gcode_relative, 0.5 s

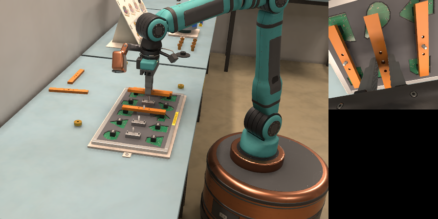R 572 389 80, 0 0 -100, 9 100 0, 19. Camera 462 1683 647, 4 -90 -44, -100 -7 6

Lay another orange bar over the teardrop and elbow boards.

G91 G1 X0.2 Y-0.6 Z-6.4 A0.0 B0.0 C0.0 S0.1
